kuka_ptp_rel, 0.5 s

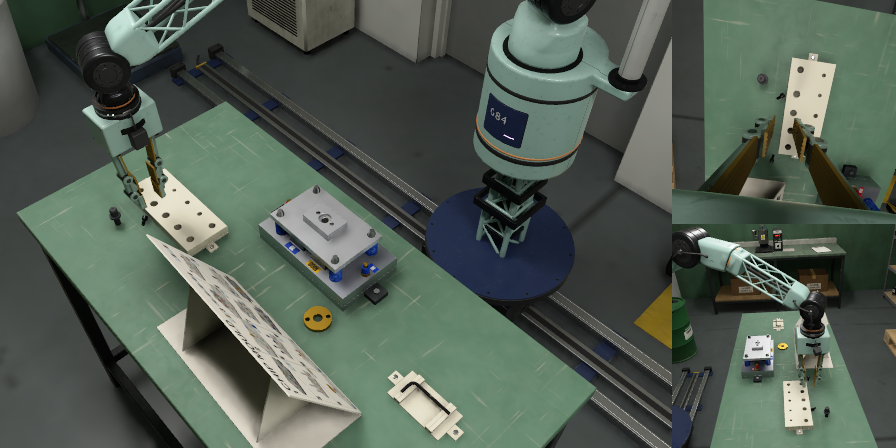R joints 18 61 57 0 63 72, 996 -319 127, -2 1 -100, -100 0 2, 36. Torso joints 167. Base. Camera 1390 741 1198, -44 -50 -75, -74 67 -1

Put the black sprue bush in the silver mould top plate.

PTP_REL {A1 2.49, A2 10.88, A3 -23.09, A4 -0.01, A5 12.18, A6 -2.50}
